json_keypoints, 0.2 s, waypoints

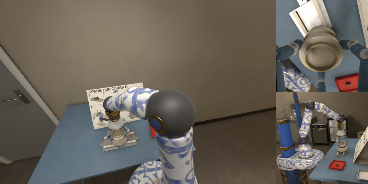R 379 212 99, 0 -2 -100, 63 -78 1, 83, tips 0 -51 147, 42 23 146, -43 23 146. Base. Camera 26 139 678, 79 -11 -60, -14 -99 0
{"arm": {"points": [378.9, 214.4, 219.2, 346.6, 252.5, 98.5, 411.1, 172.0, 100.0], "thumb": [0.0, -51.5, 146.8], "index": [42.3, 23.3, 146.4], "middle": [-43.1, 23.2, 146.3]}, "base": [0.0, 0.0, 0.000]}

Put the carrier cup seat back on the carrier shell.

{"arm": {"points": [378.8, 214.4, 214.0, 351.2, 246.9, 93.4, 406.6, 177.9, 94.6], "thumb": [0.0, -45.2, 146.7], "index": [27.5, 18.9, 144.4], "middle": [-28.2, 17.9, 144.3]}, "base": [0.1, 0.1, 0.000]}
